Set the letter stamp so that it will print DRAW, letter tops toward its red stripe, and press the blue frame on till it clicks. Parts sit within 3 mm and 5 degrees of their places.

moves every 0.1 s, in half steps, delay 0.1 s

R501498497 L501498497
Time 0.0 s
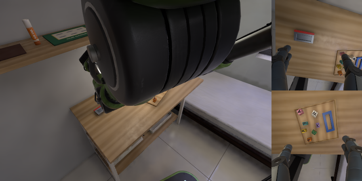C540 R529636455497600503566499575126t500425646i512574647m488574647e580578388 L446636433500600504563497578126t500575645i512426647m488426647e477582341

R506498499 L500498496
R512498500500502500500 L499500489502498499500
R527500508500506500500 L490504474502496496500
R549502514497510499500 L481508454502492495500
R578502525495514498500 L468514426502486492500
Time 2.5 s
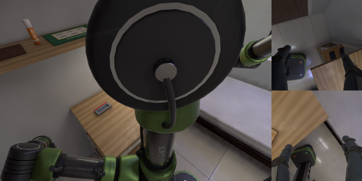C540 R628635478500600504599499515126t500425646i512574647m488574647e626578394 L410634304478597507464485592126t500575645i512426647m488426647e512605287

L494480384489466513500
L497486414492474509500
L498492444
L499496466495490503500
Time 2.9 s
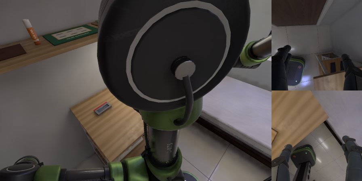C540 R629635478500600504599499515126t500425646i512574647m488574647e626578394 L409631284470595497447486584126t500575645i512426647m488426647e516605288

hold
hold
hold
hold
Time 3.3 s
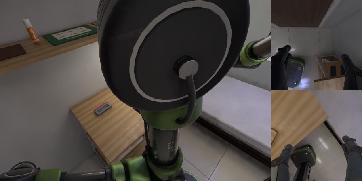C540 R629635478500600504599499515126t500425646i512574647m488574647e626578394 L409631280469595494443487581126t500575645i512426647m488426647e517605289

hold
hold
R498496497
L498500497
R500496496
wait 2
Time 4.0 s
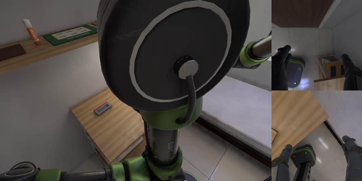C540 R628635477500600504599499515126t500425646i512574647m488574647e625578394 L409631280469595493443487581126t500575645i512426647m488426647e516605289

hold
R499496498 L501498497
R499486498e498488501 L501488497e500488500
R499468498e498470501 L501472497e500472500
R499452498e500456500 L499454498e497456499
R500446496e500448500 L499448498e497448499
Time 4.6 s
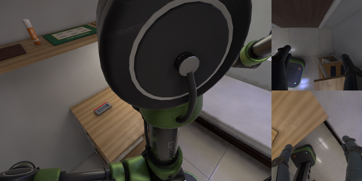C540 R628633478500600504599499515126t500425646i512574647m488574647e625577394 L409629280469595493443487581126t500575645i512426647m488426647e516604289

R500450496e500448500 L501452497e500448500
R500466496e500462500 L501468497e500464500
hold
hold
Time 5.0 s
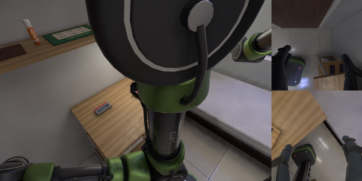C540 R628625477500600504599499515126t500425646i512574647m488574647e625568393 L409621280469595494443487581126t500575645i512426647m488426647e516595289

hold
hold
B501499500
B505496500
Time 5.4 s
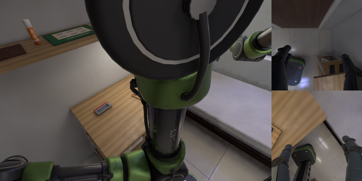C540 R628625477500600504599499515126t500425646i512574647m488574647e625568393 L409621280469595493443487581126t500575645i512426647m488426647e516595289

B511491500
B518484500
L503498505500500500500 B525479500
B532474500
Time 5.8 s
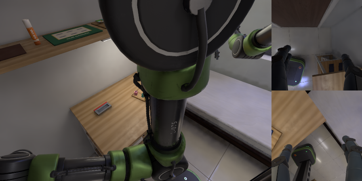C540 R631624486500600505599499515126t500425646i512574647m488574647e628568403 L412621288469595494443487581126t500575645i512426647m488426647e519595298

R503504505 B537469500
B541465500
B545462500
B549460500
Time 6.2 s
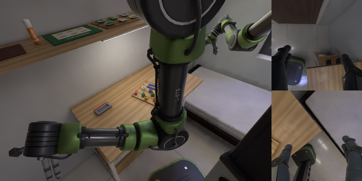C540 R637625505500600504599499515126t500425646i512574647m488574647e633568419 L418621308469595494443487581126t500575645i512426647m488426647e524595313

B551458501
B552456501
B553455500
B553455500
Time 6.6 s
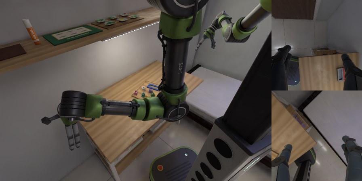C540 R645625533500600504599499515126t500425646i512574647m488574647e641568446 L426621336469595494443487581126t500575645i512426647m488426647e532595341

B552457500
B550458500
B547461500
B543464500
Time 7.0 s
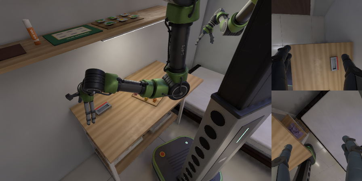C540 R654625562500600504599499515126t500425646i512574647m488574647e650568474 L435621364469595494443487581126t500575645i512426647m488426647e541595369

B539468500
B534471500
B528476500
B521482500
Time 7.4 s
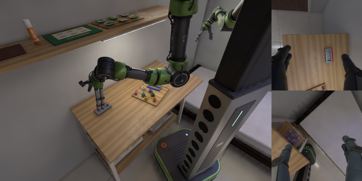C540 R660625582500600504599499515126t500425646i512574647m488574647e657569496 L442621384469595494443487581126t500575645i512426647m488426647e548595391

B515488500
B508493500
hold
hold
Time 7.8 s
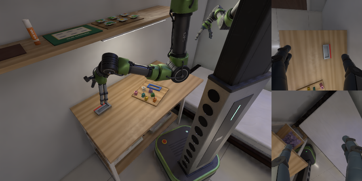C540 R663625589500600504599499515126t500425646i512574647m488574647e660569504 L444621391469595494443487581126t500575645i512426647m488426647e551595400

hold
hold
hold
L503502505t500497500i500503500m500503500
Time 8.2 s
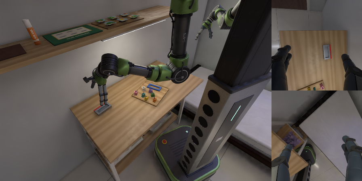C540 R662625588500600504599499515126t500425646i512574647m488574647e660568504 L443621390469595494443487581126t500575645i512426647m488426647e551595399

L508508509501502497500t500488500i500512500m500512500
L516518523502504495500t500488500i500512500m500512500
L526530538504506491500t500489500i500511500m500511500
L541544564506510485500t500489500i500511500m500511500
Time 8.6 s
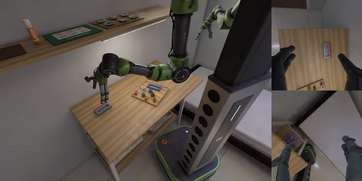C540 R662625588500600504599499515126t500425646i512574647m488574647e660568505 L445622393471595494444488582110t500564646i512437647m488437647e552595399

L555556586508512482500t500489500i500511500m500511500
L573568608508516477500t500489500i500511500m500511500
L587574621510518474500t500489500i500511500m500511500
L596578629509520472500t500489500i500511500m500511500
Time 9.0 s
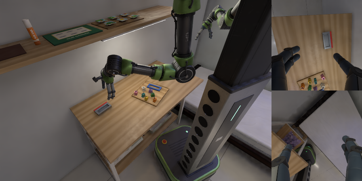C540 R662625588500600504599499515126t500425646i512574647m488574647e660568505 L454631407480598499449490585085t500552646i512450647m488450647e558594399

L604578632510522469500t500489500i500511500m500511500
L608578634508524470500t500489500i500512500m500512500
L612576634508524470500t500489500i500512500m500512500
L615574635508522470500t500488500i500512500m500512500
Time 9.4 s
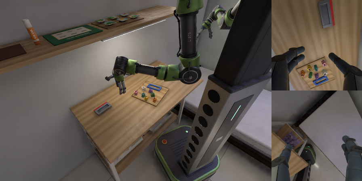C540 R663625588500600504599499515126t500425646i512574647m488574647e660568504 L470644429496600505458494590059t500539646i512463647m488463647e564593394

L617574634507522471500t500488500i500512500m500512500
L616574632506520474500t500495499i500504499m500504499
L614574629505520476500t500484495i500513497m500513497
L608572618504516479500t500495499i500504499m500504499
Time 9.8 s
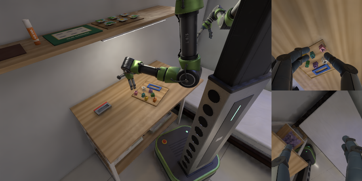C540 R663625588500600504599499515126t500425646i512574647m488574647e660568504 L489655450512599506468498595036t500527646i512474647m488474647e562593386

L598566605504514482500t500486496i500511498m500511498
L583556586502510487500t500504502i500498501m500498501
L566546568501508490500
L544532546
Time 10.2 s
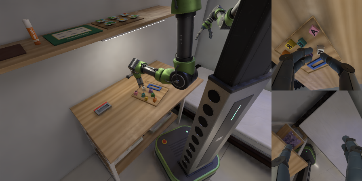C540 R663625588500600504599499515126t500425646i512574647m488574647e660568504 L505667468521598505476500597024t500521644i512480646m488480646e554594384

L527520528502504496500
L514510513
L506504506
hold
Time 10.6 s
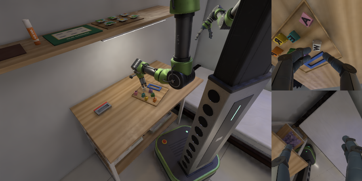C540 R663625588500600504599499515126t500425646i512574647m488574647e660568504 L509669472523597505477500597029t500524645i512477646m488477646e552594385

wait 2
L498504497
L498512497
L499522494
L499530494
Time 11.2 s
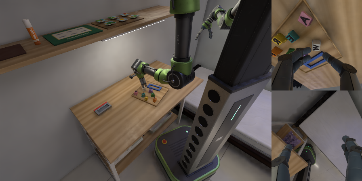C540 R663625588500600504599499515126t500425646i512574647m488574647e660568504 L509670472523597505477500597029t500524645i512477646m488477646e552594385

L499534494
L498536497
L499532498
L499524498
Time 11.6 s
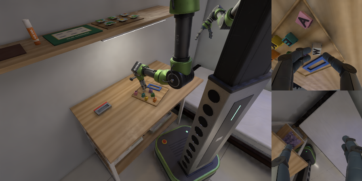C540 R663625588500600504599499515126t500425646i512574647m488574647e660568504 L509676471523597505477500597029t500524645i512477646m488477646e551595387

L499514498
hold
L499502498
hold
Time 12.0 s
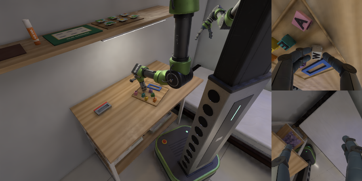C540 R663625588500600504599499515126t500425646i512574647m488574647e660568504 L509678471523597505477500597029t500524645i512477646m488477646e550595387

hold
Lt500496500i500504500m500504500
hold
Lt500496500
Lt500496500i500504500m500504500
Lt500501500i500504500m500504500
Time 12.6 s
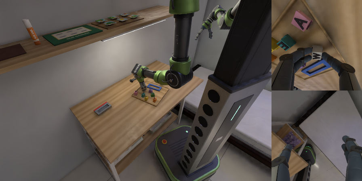C540 R663625588500600504599499515126t500425646i512574647m488574647e660568504 L509678471523597505477500597022t500520646i512481646m488481646e550595387

Lt500499500i500501500m500501500
Lt500496498i500502499m500502499
Lt500493498
L499494498t500493498i500503499m500503499
L499486498
L499470498t500496499i500504499m500504499
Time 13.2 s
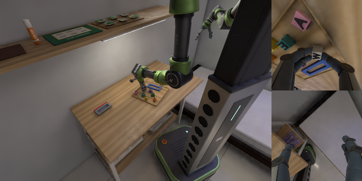C540 R663625588500600504599499515126t500425646i512574647m488574647e660568504 L509678471523597505477500597021t500519645i512481646m488481646e550595387

L500454496i500505499
L496444493501502502500m500505499
L490440490502508503500
L476446482507520512500
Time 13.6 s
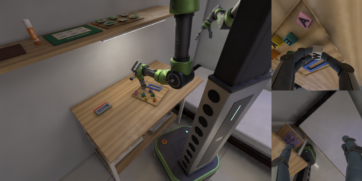C540 R663625588500600504599499515126t500425646i512574647m488574647e660568504 L509672471523597506478500597020t500519645i512481647m488481646e552594385

L460460470514534524500
L442476455521552541500
L425490441525568560500
L412496433523580574500
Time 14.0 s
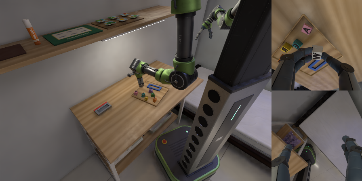C540 R663625588500600504599499515126t500425646i512574647m488574647e660568504 L502665466510599510498490600020t500519645i512482647m488482647e557593383

L402498424519588586500
L393498420511594593500
L387500417499596592500
L382500417484598585500
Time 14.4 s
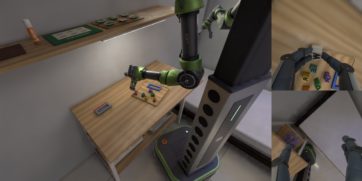C540 R663625588500600504599499515126t500425646i512574647m488574647e660568504 L488665456478595522542489590020t500519645i512482647m488482647e564592384

L379500417466596574500
L377500416450594558500
L376500414436592541500
L373500413423592523500
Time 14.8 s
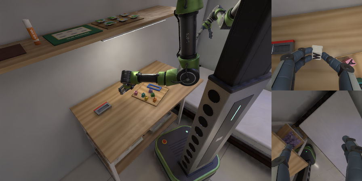C540 R663625588500600504599499515126t500425646i512574647m488574647e660568505 L469665444453583530579525556020t500519645i512482647m488482647e561594391

L369498415412592504500
L368496416408592488500
L371494421409592473500
L378494426417586467500
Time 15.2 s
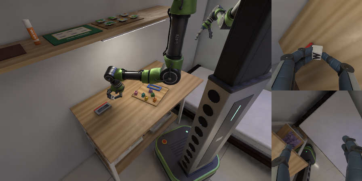C540 R663625588500600504599499515126t500425646i512574647m488574647e660568504 L449666430458589517590543495020t500519645i512482647m488482647e539596398

L393496436427578465500
L412504446442566471500
L436514460459550477500
L456522472473536485500
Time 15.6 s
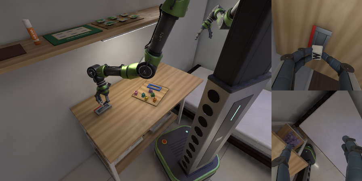C540 R662625588500600504599499515126t500425646i512574647m488574647e660568504 L431667418478597492580513441020t500519645i512482647m488482647e507588408

L475524484
L488520491
L495512496496504500500
hold
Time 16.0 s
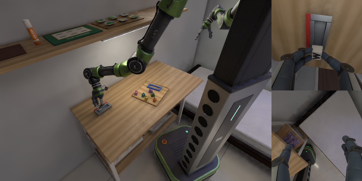C540 R662625588500600504599499515126t500425646i512574647m488574647e660568504 L427671415482597486572503431020t500519645i512482647m488482647e501585410

hold
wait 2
L501498497
L498496497
L495496491501502502500
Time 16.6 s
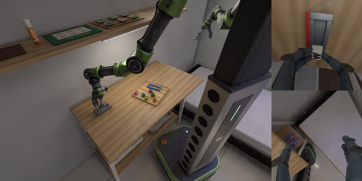C540 R662625588500600504599499515126t500425646i512574647m488574647e660568504 L427671415481597485572503431020t500519645i512482647m488482647e501585411

L491494489
L489498485
L488500484498500501500
L490502487497500499500
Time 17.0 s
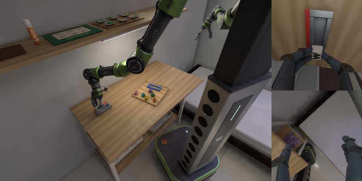C540 R662625588500600504599499515126t500425646i512574647m488574647e660568504 L425671414481597485571504430020t500519645i512482647m488482647e500585410

L494502490
L494502494
hold
hold
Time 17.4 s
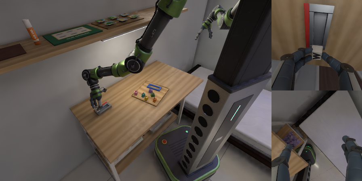C540 R662625588500600504599499515126t500425646i512574647m488574647e660568504 L424671413481597484571502430020t500519645i512482647m488482647e498584410

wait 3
L502498499
L503498498
hold
hold
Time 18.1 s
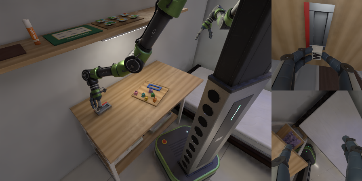C540 R662625588500600504599499515126t500425646i512574647m488574647e660568504 L424671412481597484571502430020t500519645i512482647m488482647e498584410

hold
L501496497
L497494495
L493492492501500502500
L491494489
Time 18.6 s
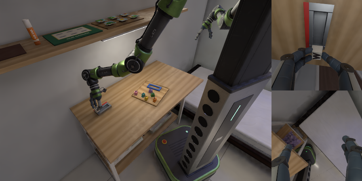C540 R662625588500600504599499515126t500425646i512574647m488574647e660568504 L424671412481597484571502430020t500519645i512482647m488482647e499584410

L489496485
L489500485
L490502487
L492504491499500498500
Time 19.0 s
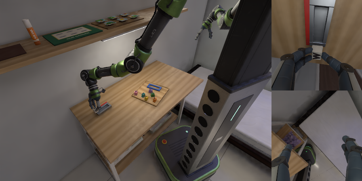C540 R662625588500600504599499515126t500425646i512574647m488574647e660568504 L422670410480597484571503430020t500519645i512482647m488482647e498584410

hold
hold
hold
hold
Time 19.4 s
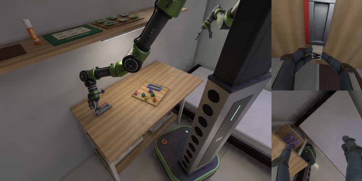C540 R662625588500600504599499515126t500425646i512574647m488574647e660568504 L421671410481597484571502430020t500519645i512482647m488482647e496583410

L500496496
L497496495
L495494491501500502500
L491494489
L489496485
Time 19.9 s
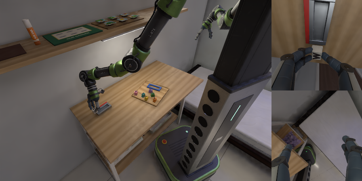C540 R662625588500600504599499515126t500425646i512574647m488574647e660568504 L421671409481597484571502430020t500519645i512482647m488482647e496582409

L488500486
L490502487
L494504490
hold
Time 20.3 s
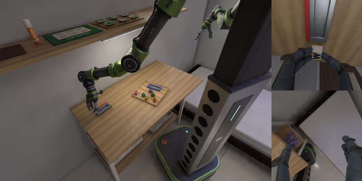C540 R662625588500600504599499515126t500425646i512574647m488574647e660568504 L419671407481597484571503430020t500519645i512482647m488482647e494582409

hold
hold
hold
L505498502
L511496507501502502500
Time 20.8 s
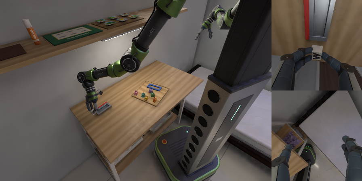C540 R662625588500600504599499515126t500425646i512574647m488574647e660568504 L419671407481597484571503430020t500519645i512482647m488482647e494581409

L522494519502502503500
L530494529503502505500
L539496536501500502500
L540500537499500498500
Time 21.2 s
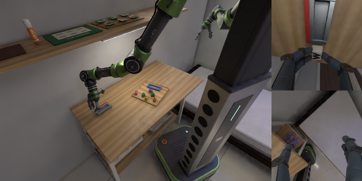C540 R662625588500600504599499515126t500425646i512574647m488574647e660568504 L422670410479597485571505429020t500519645i512482647m488482647e498584409

L532502532498500497500
L524504523
L514502513
L507502505501498497500
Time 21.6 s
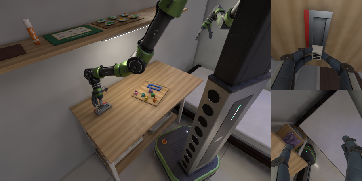C540 R662625588500600504599499515126t500425646i512574647m488574647e660568504 L427671415480597484571503429020t500519645i512482647m488482647e502585410

hold
hold
L500498500500500500500
hold
hold
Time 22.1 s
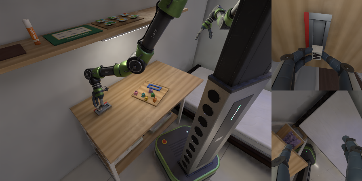C540 R662625588500600504599499515126t500425646i512574647m488574647e660568504 L427671415481597484571503430020t500519645i512482647m488482647e502585411

L500496496
L497496495
L495494491501500502500
L491494489
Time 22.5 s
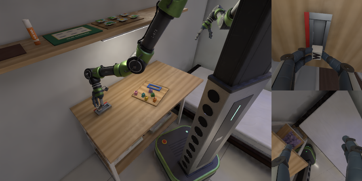C540 R662625588500600504599499515126t500425646i512574647m488574647e660568504 L427671415481597484571503430020t500519645i512482647m488482647e502585411

L489496485
L487500485500500500500
L489502488
L492504491499500498500
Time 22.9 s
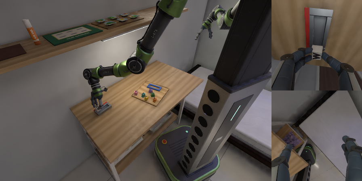C540 R662625588500600504599499515126t500425646i512574647m488574647e660568504 L425670414480597485571503430020t500519645i512482647m488482647e501585410

hold
hold
hold
L501498497
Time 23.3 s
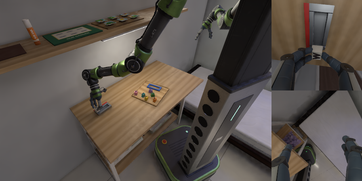C540 R662625588500600504599499515126t500425646i512574647m488574647e660568504 L424671413481597484571502430020t500519645i512482647m488482647e499584410

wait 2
L502498499
L504496502501500502500
L507494505
L512494509
L513496511
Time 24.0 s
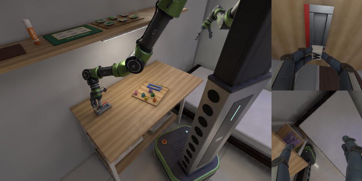C540 R662625588500600504599499515126t500425646i512574647m488574647e660568504 L425671413481597484571503430020t500519645i512482647m488482647e500585410

L515502510
L512504509
L508504507499500498500
hold
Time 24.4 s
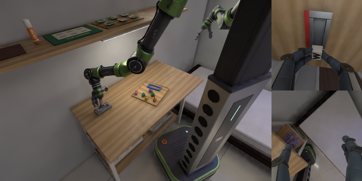C540 R662625588500600504599499515126t500425646i512574647m488574647e660568504 L427671415480597484571503430020t500519645i512482647m488482647e502585410

hold
hold
hold
L502502499
L503506498
